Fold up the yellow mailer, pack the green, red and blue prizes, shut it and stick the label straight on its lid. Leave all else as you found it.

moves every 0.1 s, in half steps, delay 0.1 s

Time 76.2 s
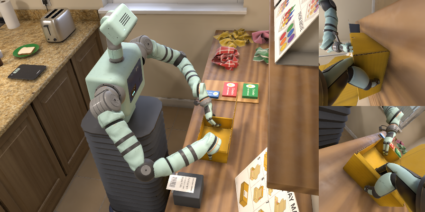C539 R528784491499600497529503596011t513528603i519551604m504552603e457743445 L545784545566573482526500597006t515470604i518452604m504451604e502741643

R497498497530500490500t503523490i497481492m500492498 Li500504499m500502499
R497498497530500490500
R498498499523500492500
R500498500504500499500
R501498502488500503500
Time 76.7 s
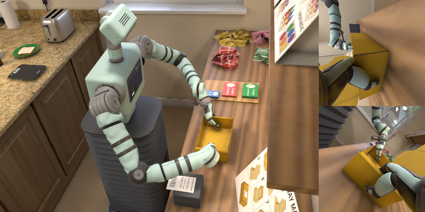C539 R528784491507598520529479593008t512530603i515550605m503551604e450748446 L545784545566573482526500597006t515470604i518452604m504451604e502741643

R501498502483500505500e515492500
R501498502483500505500
R499498502490500503500
hold
hold
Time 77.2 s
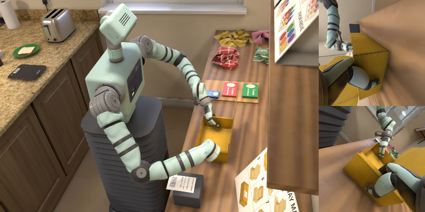C539 R528784491503600508529491595007t512530603i515550604m503550604e453746445 L545784545566573482526500597006t515470604i518452604m504451604e502741643

R501498502488500503500
R502498506479500508500t503521492m500493496
R500496506477500508500
R500496506481500505500
R501496502498500501500
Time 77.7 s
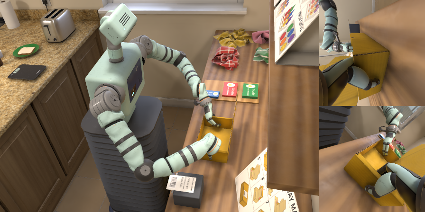C539 R528784491498600494529506595007t512529603i515548604m503549603e457743445 L545784545566573482526500597006t515470604i518452604m504451604e502741643

R498496499519500495500t504523490i502485493
R497498497528500490500
R497498497528500490500
R498498499528500490500
R498498499526500491500
